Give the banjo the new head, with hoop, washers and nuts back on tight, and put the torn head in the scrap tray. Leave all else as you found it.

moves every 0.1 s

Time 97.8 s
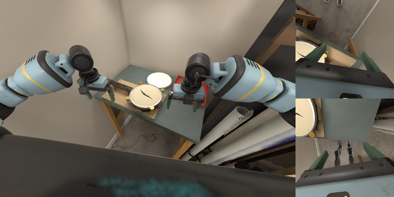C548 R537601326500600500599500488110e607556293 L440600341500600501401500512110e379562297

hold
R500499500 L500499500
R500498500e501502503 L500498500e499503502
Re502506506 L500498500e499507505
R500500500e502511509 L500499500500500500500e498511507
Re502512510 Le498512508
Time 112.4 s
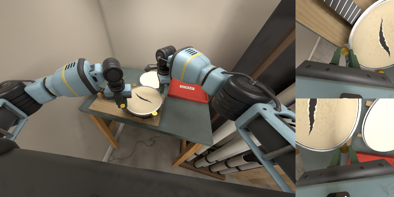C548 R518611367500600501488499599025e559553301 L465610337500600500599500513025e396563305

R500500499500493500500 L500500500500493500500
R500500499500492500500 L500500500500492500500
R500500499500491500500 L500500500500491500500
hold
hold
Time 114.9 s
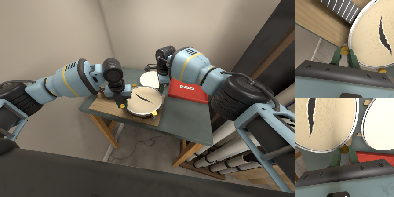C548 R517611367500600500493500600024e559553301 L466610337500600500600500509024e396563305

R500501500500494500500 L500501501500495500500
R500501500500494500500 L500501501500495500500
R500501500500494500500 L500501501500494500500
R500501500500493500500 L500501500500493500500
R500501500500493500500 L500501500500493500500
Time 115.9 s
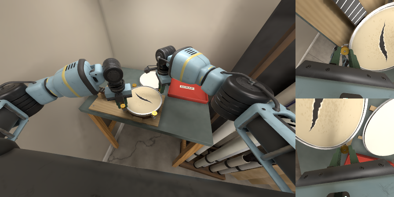C548 R517611367500600500475500597024e559553301 L466610337500600500597500526024e396564305

R500501500500488500500 L500501500500489500500
R500501500500486500500 L500501500500486500500
R500501500500485500500 L500501500500484500500
R500501500500483500500 L500501500500482500500e500498500
R500501501500480500500 L500501500500481500500
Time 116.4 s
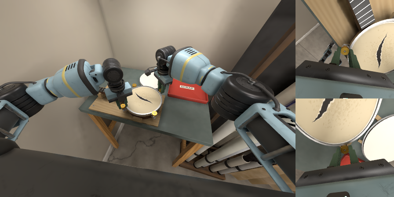C548 R517611367500600500449500586024e559553301 L466610337500600500585500552024e396564305

R500501501500475500500 L500501500500476501500
R500501501500469500500 L499501500500469501500
R500501501500458500500 L499501500500459500500
R500501501501448500500 L499501500500451501500
R500501501501444500500 L499500500500448501500
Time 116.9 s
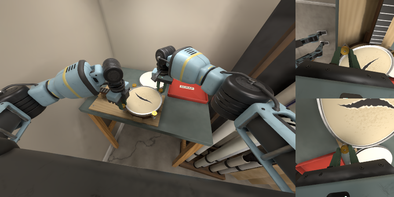C548 R517611367500600500404500527024e558552301 L466610338500600500529500596024e397566305

R500501501500442500500 L499500500500447501500e501504500
R500501501501442500500 L499500499500447501500
R500501501501443500500 L499501499500447501500
R500501501500443500500 L499500499500447501500
R499501501500442500500 L499500499500447501500e501504499
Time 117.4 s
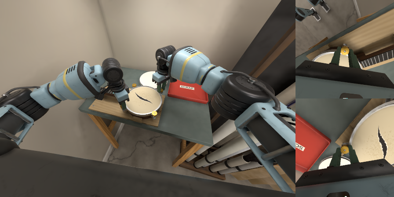C548 R517611367500600499430500428024e558552301 L466610338501600501436500577024e397569304

R499501501501442500500 L499500499500447501500
R499501500501442500500 L499500498499446501500e501503499
R499501500500442500500 L500500498499447501500e499496501
R499501500500442500500 L500500498499447501500
R499501500500443501500 L500500498500447501500
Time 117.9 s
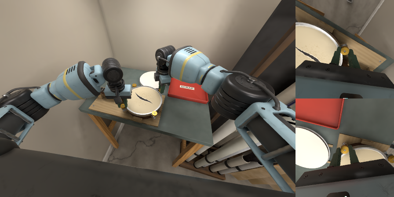C548 R518611367501600500520499402024e558551301 L465610338500600501400501497024e398569304

R499501500500443501500 L500500498500447501500e502504499
R499501500500442500500 L500500498499447501500e499495501
R499501500500442500500 L501500498499447500500e499494502
R499501500500443501500 L501500498499447500500
R499501500500443500500 L501500498499447500500
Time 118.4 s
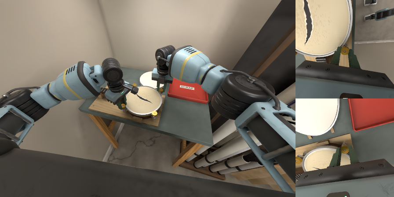C548 R518611367500600500596499471024e558551301 L465610338500600501448501414024e398570304

R499501500500442500500 L501500498499447500500
R500501500500446501500 L502500499499451500500e503505500
R500501500500467500500 L502500499499469500500
R500501500500488500500
hold
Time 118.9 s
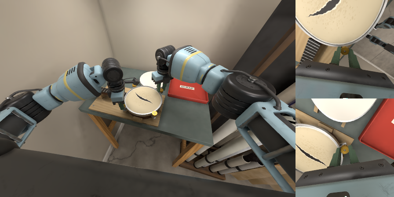C548 R518611367500600500590500543024e558551301 L465610337500600500513501401024e398572303

hold
R500501500500523500510 L502500499499523500510
R500501500500547500507 L502500499499546500507
R500500500500555500500 L501500500499555499500
R500499500500555501500 L500500500500555499500e497491501
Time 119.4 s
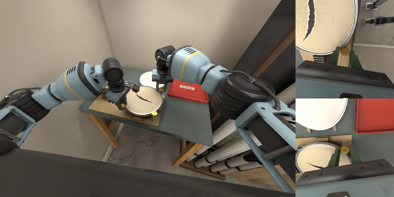C548 R517611367501600500600499490031e558551301 L466610337500600500460500408031e398570304

R500500500500555501500 L499500500500554499500
R500500500500555500500 L499499500500554500500
R500500500500555500500 L500500500500555500500
R500500500500555500500 L501500500500555500500
R500500501500555500500 L500500500499554500500e498492501
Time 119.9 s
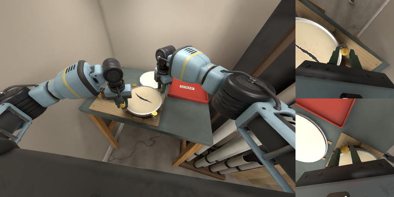C548 R518611367500600500533500405031e558551301 L466610337500600500400500497031e397567304

R500500500500555500500 L500500500499555500500
R500500500500555500500 L500500501500555499500
R500501500500555500500 L500501500500555499500
R499500500500555500500 L500500500500554500500
R500500500500555500500 L500500500500554500500e499493502
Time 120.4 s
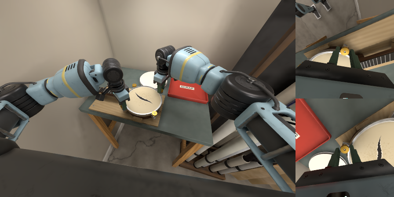C548 R517611367500600500435500424031e558552301 L466610337500600500446500584031e396564305

R501501500500555500500 L500500500500555500500
R501500500500555500500 L499500500500555500500
R500499500500555500500 L500500500499555500500
R500500500500555500500 L500500500499554499500
R500501500500555500500 L500500500500554499500e499493500
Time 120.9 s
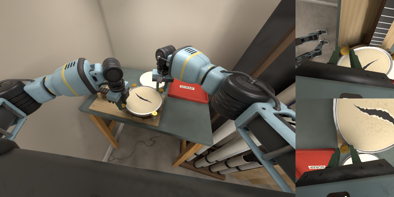C548 R518611367500600500400500507031e558552301 L466610337500600499535500594031e396562305

R500501500500554500500 L500500500500555500500
R499500500500554500500 L500500500500555500500
R500501499500555500500 L500501500500554499500
R500499500500555500500 L499500500500554499500
R500500500500555500500 L500500500500555500500e499494501
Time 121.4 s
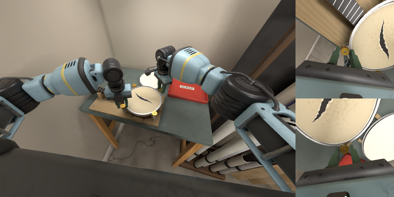C548 R518611367500600500464500593031e558552301 L465611338500600500600500508031e396560306

R500500500500555500500 L500500500500555500500
R500500500500555500500 L500500500500554499500
R500500500500555500500 L500499500500554499500
R500500500500547500489 L500500500500547500489
R501500500500508500500 L500500500500508500500
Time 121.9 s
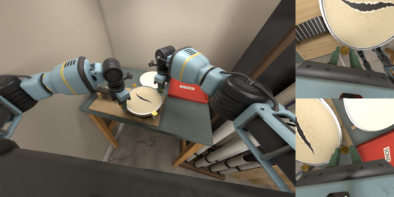C548 R517611367500600500550500587031e558553301 L465610338500600500570500428030e396558306

R500500500500465500500 L500500500500465500500e501499501
R500500500500445500500 L500500500500445500500
R501500500500442500500 L500500500500442501500
R501500500500441500494 L500500500500441501494
R501500500500441500500 L500500500500441500500
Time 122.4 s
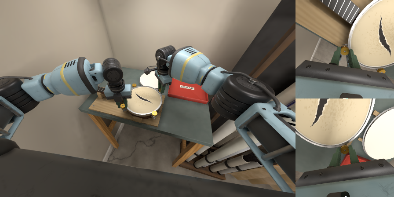C548 R517611367500600500453500588025e559552301 L466610337500600500598500520025e396559306

R500500501500442500500 L500500500500441501500e500501500
R500500501500442500500 L499500500500442501500
R500500501501441500500 L499500500500442501500
R500500501501441500500 L499500500500441501500
R500500501501442500500 L499500500500441501500
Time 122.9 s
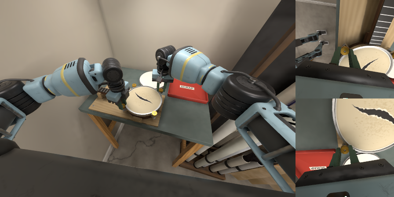C548 R517611367500600500400500499025e559552301 L466610337500600500526500597025e396561305

R500500501501442500500 L499500500500442501500e500502499
R500500501500441500500 L499500499500442501500
R500500501500441500500 L499500499500441501500
R499500501501442500500 L499500499500441500500
R499500501501442500500 L499500499500441500500e501503500
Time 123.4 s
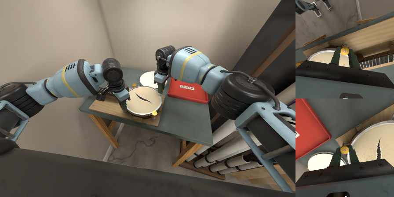C548 R518611367500600500456500410025e558552301 L466610338501600501426500567025e396564305

R499500501500441500500 L499500499499442501500
R499500501500441500500 L499500499499442501500
R499500500501442501500 L500500499500442501500
R499500500500442501500 L500500499500441501500
R499500500500441500500 L500500498500441501500e501504499
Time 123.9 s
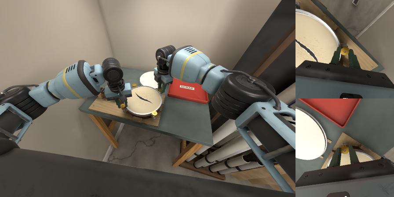C548 R518611367500600499551500414025e558551301 L465610338500600500403500474025e397567304

R499500500500441500500 L500500499500442500500
R499500500500441500500 L500500499500442500500
R499500500500441500500 L500500499500442500500
R500500500500442500500 L501500499500442500500e502506500
R500500500500446500500 L501500499500445500500
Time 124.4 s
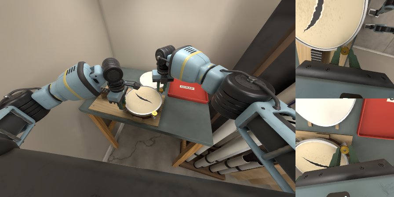C548 R518611367500600500600500506025e558551301 L465610338500600501479500402025e398570304

R500500500500466500500 L501500499500466500500
R500500500500488500500 L501500499499488500500
hold
hold
R500500500500524500510 L501500499500525500510
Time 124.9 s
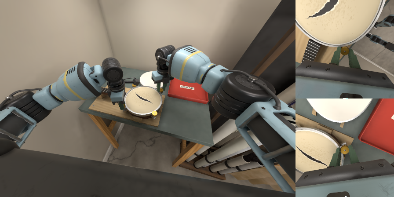C548 R518611367500600500595500532027e558551301 L465610337500600500505500400025e398571303

R500500500500549500506 L501500499500550500506
R500500500500558500500 L500500500499559500500e497490501
R500500500500558500500 L499500500499559499500
R500500500500558500500 L499500501500558499500
R500501500500559500500 L500501500500558500500
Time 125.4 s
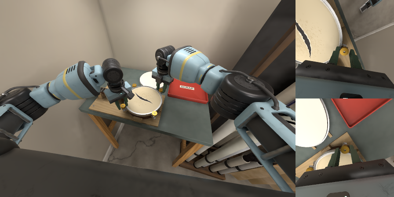C548 R517611367500600499580500440031e557551301 L465610338500600500420500440031e397568304

R501500500500559500500 L501499500500558500500
R501500500500558500500 L500499500499559500500e498491502
R500500500500558500500 L499500500499559500500
R500500500500559500500 L500500501500558499500
R500500500500559500500 L500500500500558499500
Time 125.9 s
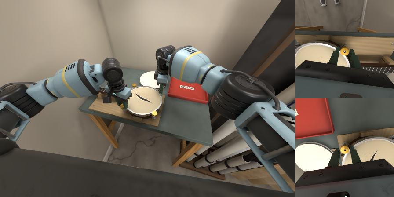C548 R518611367500600500471500404031e558551301 L465610338500600500416500554031e397565305

R500500500500558500500 L500500500500559500500
R500500500500558500500 L500500500500559500500e499492501
R500500500500559500500 L500500500500558500500
R500500500500559500500 L500500500500558500500
R499501500500558500500 L500501500499559500500
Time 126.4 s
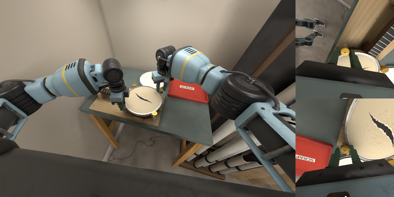C548 R518611367500600500402500482031e558552301 L465610338500600500510500599031e396562305

R500500500500558500500 L500499500499559499500
R500500500500558500500 L500500500500558499500e498493501
R500500500500559500500 L499500500500558499500
R500500500500559500500 L500500500500558500500
R500499500500558500500 L500500500500559500500
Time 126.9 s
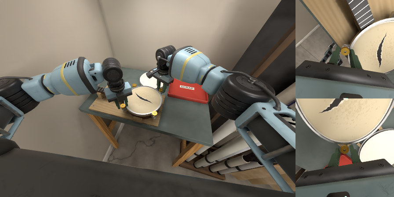C548 R518611367500600500439500580031e559552301 L465610337500600500593500536031e396560306

R500500500500558500500 L500500500500559500500
R500500500500559500500 L500500500500558499500e499494501
R500500500500559500500 L500500500500558499500
R500500500500558500500 L500500500500559500500
R500500500500550500489 L500500500500551500489
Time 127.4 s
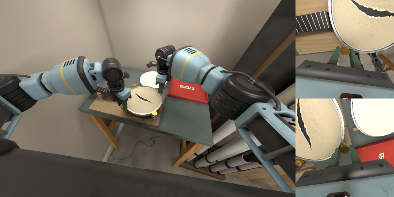C548 R518610367501600501542499591031e558552301 L465610337500600500575500434031e395557306

R500501499499510500500 L500500500500510500500
R500500500500466500500 L500500500500466500500e500500500
R500500500500445500500 L500500500500445500500
R500500500500442500494 L500500500500441500495
R500500500500442500500 L500500500500441501500
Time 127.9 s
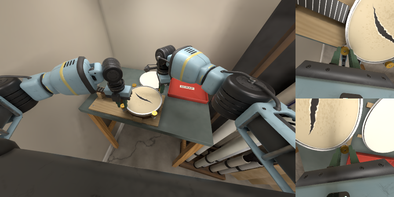C548 R517611367500600500474500597025e558552301 L465610337500600500600500498025e395558306

R500500500500441500500 L499500500500442501500e500503499
R500500500500441500500 L499500500500442500500
R500500500500442500500 L499500500500441501500
R500500500500442500500 L499500500500441501500e501502500
R500500500500441500500 L499500500500441501500
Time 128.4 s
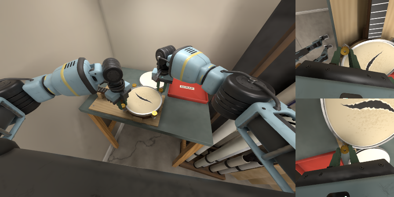C548 R517611367500600500402500521025e558552301 L466610338501600500547499588025e396561305

R500500500500441500500 L498500500500441501500
R500500500500441500500 L498499500500442501500
R500500500501442500500 L499500499499442501500e501503500
R500500500501442500500 L499500499499441501500
R500500500500441500500 L499500499500441501500
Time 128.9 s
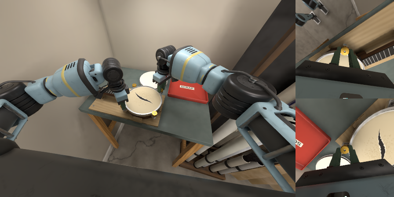C548 R517611367500600500437500422025e559551301 L466610338500600500443500582025e396563305

R500500500500441500500 L499499499500442501500
R500500500500441500500 L499499499500442500500e500503499
R500500500500442500500 L499499499500441500500
R500500500501442500500 L499500499499441501500
R500500500501441500500 L499500499499442501500
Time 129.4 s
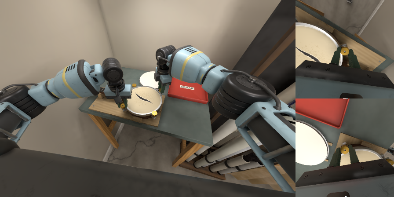C548 R518611367500600500541500409025e558551301 L465610338500600500401500486025e397566305

R500500500500441500500 L499500499500442500500e501504499
R500500500500442499500 L499500499500442501500
R500500500501442500500 L500499499500442501500
R500500500500441500500 L500499499500441501500
R500500500500441500500 L500500499500441501500e501505499
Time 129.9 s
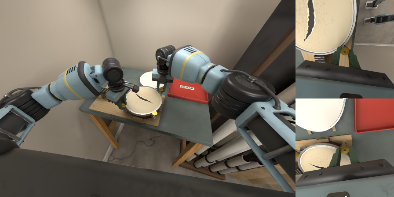C548 R518611367500600500600500496025e558551301 L465610338500600500468500405025e398570304

R500500500500446500500 L500500499500446500500
R500500500500466500500 L500500499500466500500
hold
hold
hold
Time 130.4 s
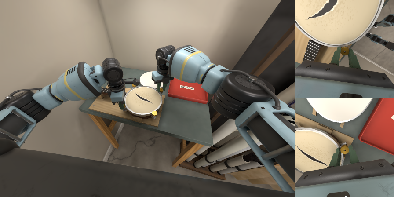C548 R518611367500600500593500536025e558551301 L465610338500600500508500400025e398571304

R500500500500524500510 L500500499500524500510
R500500500500549500506 L500500499500549500506
R500500500500558500500 L500500500500558500500
R500500500500558500500 L500500500499558500500e497491502
R500500500500559500500 L500500501499558500500
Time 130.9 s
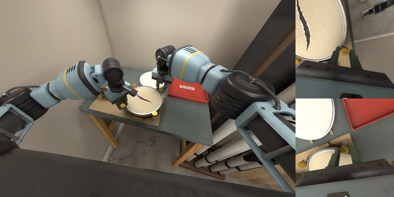C548 R518611367500600500586500449031e558551301 L465610337499600500427500432031e398568304

R500500500500559500500 L500500501500559499500
R500500500500558500500 L500500500500559499500
R500501500500558500500 L500500499500558500500e498492501
R500501500500559500500 L500500500500558500500
R500500500500559500500 L500500500500558499500
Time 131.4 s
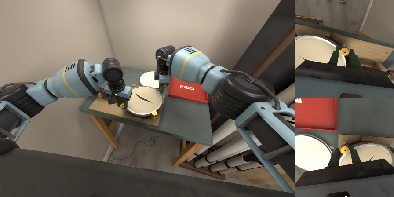C548 R518611367500600500493500400031e558551301 L465610338500600501406500534031e396565305

R500501500500558500500 L500501500499558500500
R500500500500558500500 L500500500500559500500
R500500500500558500500 L500500500500559500500e499493501
R500500500500559500500 L500500500500558500500
R500500500500559500500 L500500500500558500500
